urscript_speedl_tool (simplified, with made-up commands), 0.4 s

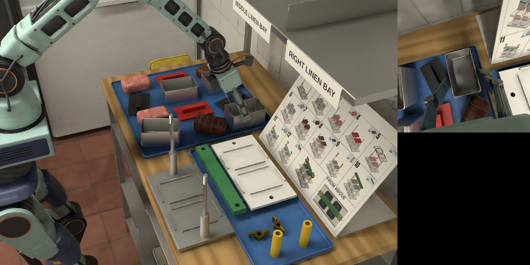R 128 909 1224, 34 93 14, 37 0 -93, 84. Base. Camera 970, 0 64 77, 100 0 0

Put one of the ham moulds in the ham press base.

speedl(in_tool([-0.006, 0.000, 0.010, 0.00, 0.01, 0.00]), a=5)
rq_move(139)
set_base([0.000, 0.000, 0.000])
